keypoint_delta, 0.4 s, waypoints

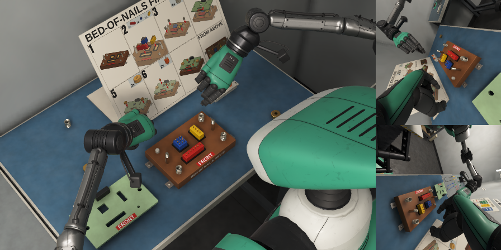R 37 1014 866, -43 89 14, -38 -4 -92, 21, tips 15 22 124, 15 73 125, 6 43 74, -10 40 66, -21 39 59. L -143 1051 753, -27 88 40, -80 2 -59, 19, tips 15 -23 124, 15 -71 125, 7 -43 74, -10 -40 66, -22 -39 59. Camera 1156, -1 80 61, 100 1 0

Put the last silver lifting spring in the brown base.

R500500500t500500500i500499500m500500500r500501499l500500499 L385518584459489453436489484t500500500i500500500m500500500l500500500
